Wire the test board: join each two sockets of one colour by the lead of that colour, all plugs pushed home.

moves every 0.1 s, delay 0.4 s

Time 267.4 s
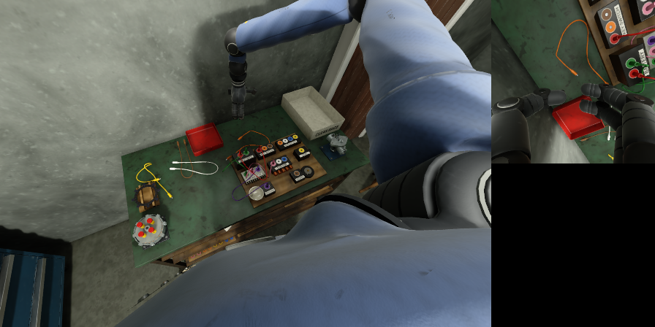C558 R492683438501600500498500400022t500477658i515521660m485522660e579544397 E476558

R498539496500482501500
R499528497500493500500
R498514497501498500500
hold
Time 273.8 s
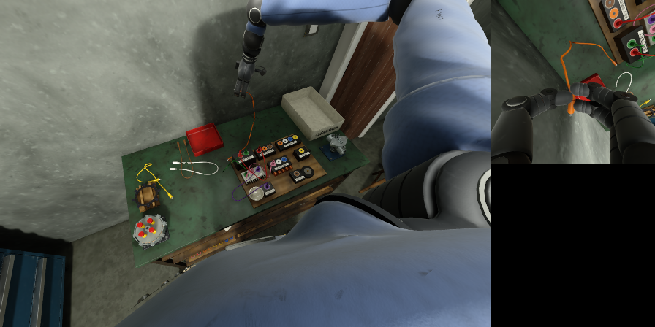C558 R495651449479598506470500405000t500488658i515504660m485512660e604542389 E476558

R519439511487539511500e520492488
R523451511486538512500
R529463513485538512500
R536481515484537512500
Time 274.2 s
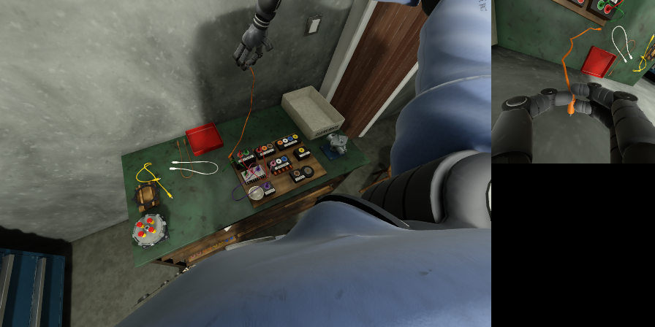C558 R500625455470595509428483433000t500488658i515504660m485511660e616536383 E476558

R539494517484536513500
R539502515484535513500e526515483
R537505512483534513500
R533505509482532513500
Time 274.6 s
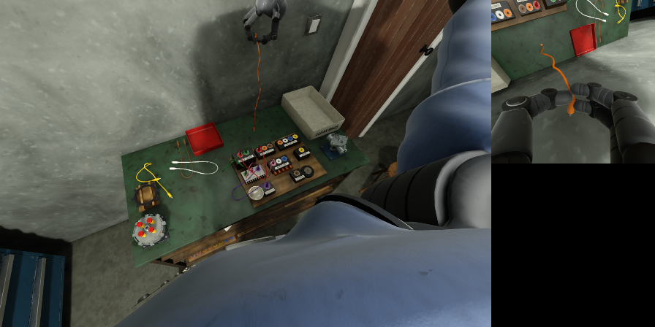C558 R511599462458590512409458499000t500488658i515504660m485511660e626534377 E476558

R532506508482531513500
R532505507482529512500
R534505507482527512500
R534507506483526512500
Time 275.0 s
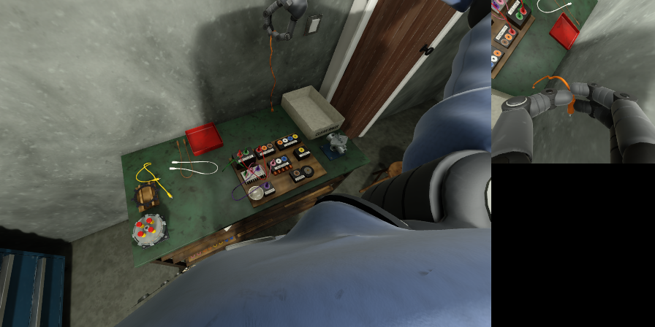C558 R528599470449584515434450556000t500488658i515504660m485511660e637540369 E476558

R533511505484523511500
R528517501485521510500e515511487
R520522496485519510500e514509486
R512516492487517509500
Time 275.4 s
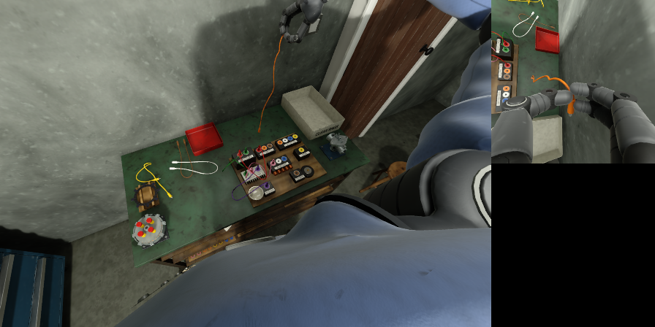C558 R542602474440579517476463590000t500488658i515504660m485511660e646547363 E476558

R505507489489514507500
R501501492493508504500
R499499496
Rt500509495i500493496m500492496
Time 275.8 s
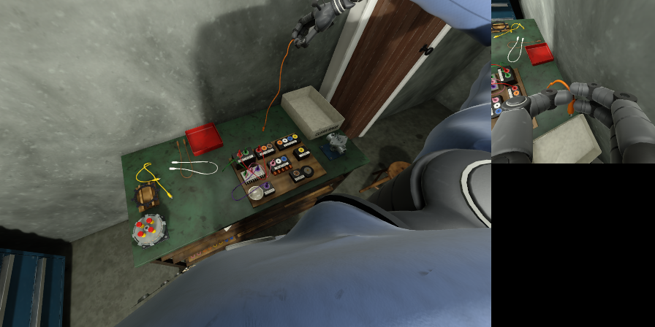C558 R554610475434573519512486598000t500488658i515504660m485511660e653551355 E476558

Rt500505497i500496498m500495498
hold
Rt500504498i500497499m500496499
Rt500503498
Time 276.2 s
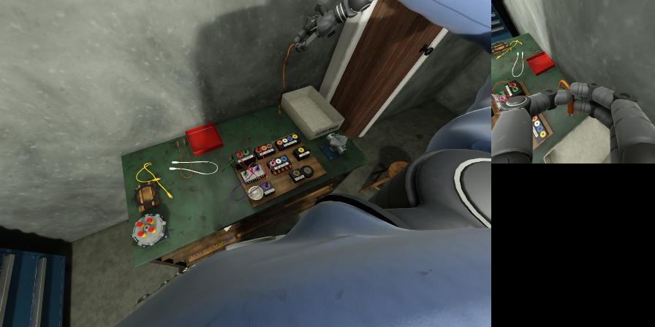C558 R556612473432571520526498597000t500488658i515504660m485511660e656553352 E476558

R496501488501500501500
R491508474501500502500
R487513460501500504500t500504498i500497498
R484517449501500505500
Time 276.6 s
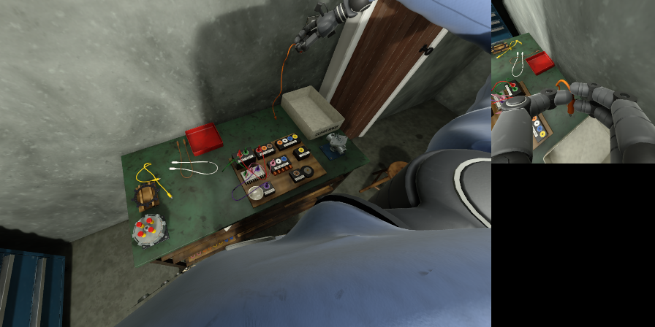C558 R556613473432571520526498597000t500487659i515504661m485512661e656553352 E476558

R483520445502500507500
R482522444502500508500
R481524447502499508500
R479529449502499509500
